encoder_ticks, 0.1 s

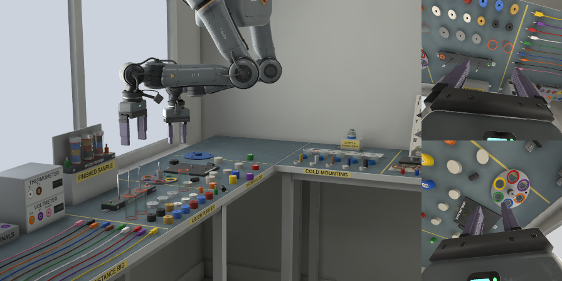R joints -15 9 -36 104 21 -86 63, 276 -92 156, 0 0 -100, 73 69 0, 42. L joints -34 -8 16 130 29 -95 -46, 200 350 247, 0 0 -100, 0 100 0, 94. Torso joints 709. Base. Camera -930 2206 662, 41 -89 -19, -91 -42 -1
1879,2154,1640,3230,2282,1065,2766,42,1657,1960,2226,3524,2378,964,1523,94,709,0,0,2048

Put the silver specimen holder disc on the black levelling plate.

1926,2091,1645,3125,2353,1101,2857,42,1657,1959,2227,3524,2378,964,1522,94,709,0,0,2048
